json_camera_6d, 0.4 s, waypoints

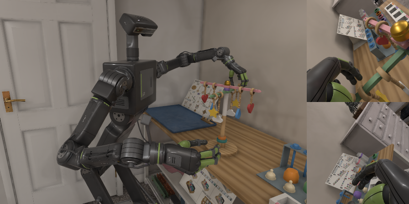R 164 130 595, 84 -14 53, 54 30 -78, 30, tips 15 24 125, 24 69 126, 6 69 125, -10 40 66, -22 39 59. L 490 -95 1188, 12 96 26, -57 -14 81, 43, tips 15 -18 124, 23 -77 125, 6 -76 125, -10 -40 66, -21 -39 59. Base. Camera 1383, 0 -96 -27
{"right": {"position": [0.164, 0.130, 0.595], "rotation": [0.045, -0.943, -0.330, 0.545, 0.300, -0.783], "gripper": 0.030, "thumb": [0.015, 0.024, 0.125], "index": [0.024, 0.069, 0.126], "middle": [0.006, 0.069, 0.125], "ring": [-0.010, 0.040, 0.066], "little": [-0.022, 0.039, 0.059]}, "left": {"position": [0.490, -0.095, 1.188], "rotation": [-0.812, 0.245, -0.529, -0.571, -0.145, 0.808], "gripper": 0.043, "thumb": [0.015, -0.018, 0.124], "index": [0.023, -0.077, 0.125], "middle": [0.006, -0.076, 0.125], "ring": [-0.010, -0.040, 0.066], "little": [-0.021, -0.039, 0.059]}, "base": [0.000, 0.000, 0.000]}

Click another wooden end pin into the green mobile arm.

{"right": {"position": [0.163, 0.130, 0.594], "rotation": [0.043, -0.943, -0.331, 0.545, 0.300, -0.783], "gripper": 0.030, "thumb": [0.015, 0.025, 0.125], "index": [0.024, 0.070, 0.125], "middle": [0.006, 0.069, 0.125], "ring": [-0.010, 0.040, 0.065], "little": [-0.022, 0.039, 0.060]}, "left": {"position": [0.493, -0.186, 1.154], "rotation": [-0.847, 0.146, -0.511, -0.512, 0.038, 0.858], "gripper": 0.044, "thumb": [0.015, -0.017, 0.124], "index": [0.023, -0.076, 0.125], "middle": [0.006, -0.076, 0.125], "ring": [-0.010, -0.040, 0.066], "little": [-0.021, -0.040, 0.059]}, "base": [0.000, 0.000, 0.000]}
